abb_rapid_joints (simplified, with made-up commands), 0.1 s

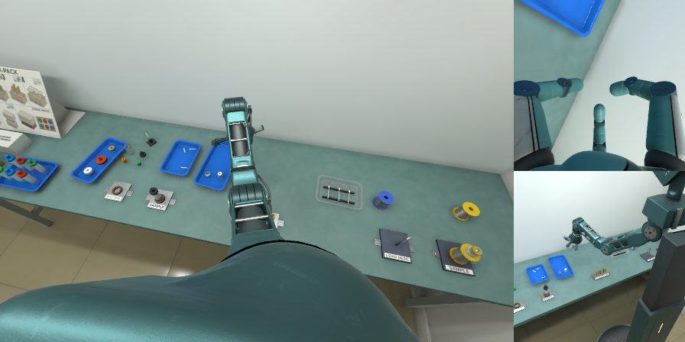R joints -29 41 71 0 -107 23, 634 260 184, 70 8 -71, 71 5 70, 41, tips 0 -35 141, 22 13 137, -22 13 137. Torso joints 735. Base. Camera 96 24 816, 51 19 -84, 34 -94 0
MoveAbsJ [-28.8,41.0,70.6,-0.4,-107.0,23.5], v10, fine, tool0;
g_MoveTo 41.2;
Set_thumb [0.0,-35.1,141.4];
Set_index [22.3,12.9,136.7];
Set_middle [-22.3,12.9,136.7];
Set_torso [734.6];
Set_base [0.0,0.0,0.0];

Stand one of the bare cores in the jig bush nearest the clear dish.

MoveAbsJ [-26.4,38.7,74.9,-6.2,-107.0,12.1], v300, fine, tool0;
g_MoveTo 22.7;
Set_thumb [0.0,-26.6,136.6];
Set_index [14.9,8.9,136.6];
Set_middle [-14.9,8.9,136.6];
